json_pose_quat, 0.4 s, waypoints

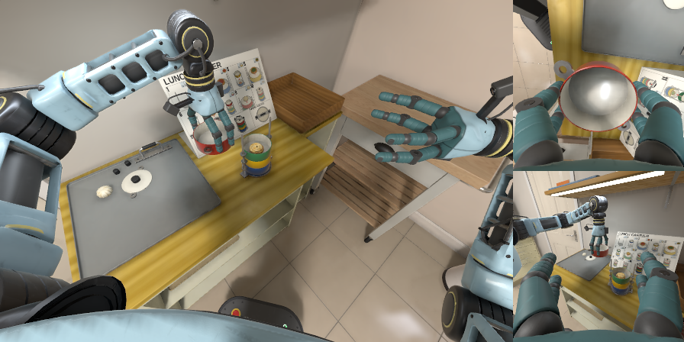R 440 -155 354, 12 99 -7, 99 -13 -3, 112, tips 19 -66 131, 19 66 131, -19 66 131, -19 -66 131. L 490 206 230, 0 0 -100, 57 82 0, 88, tips 19 52 131, 19 -52 131, -19 -54 131, -19 52 132. Base. Camera 128 15 566, 61 12 -78, 20 -98 0
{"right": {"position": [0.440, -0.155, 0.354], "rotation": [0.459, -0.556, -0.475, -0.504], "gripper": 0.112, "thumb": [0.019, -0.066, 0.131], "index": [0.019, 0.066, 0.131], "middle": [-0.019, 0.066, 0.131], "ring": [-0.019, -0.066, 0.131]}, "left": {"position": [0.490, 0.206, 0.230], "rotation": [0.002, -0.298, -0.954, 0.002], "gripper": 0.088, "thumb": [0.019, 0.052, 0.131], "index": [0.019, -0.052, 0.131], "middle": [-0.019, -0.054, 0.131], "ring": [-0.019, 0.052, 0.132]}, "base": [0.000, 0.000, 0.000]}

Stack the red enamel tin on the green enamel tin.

{"right": {"rotation": [0.459, -0.555, -0.476, -0.504]}, "left": {"position": [0.561, 0.136, 0.247], "rotation": [-0.001, -0.532, -0.847, 0.000], "gripper": 0.073, "thumb": [0.019, 0.034, 0.132], "index": [0.019, -0.026, 0.132], "middle": [-0.019, -0.025, 0.132], "ring": [-0.019, 0.026, 0.132]}}
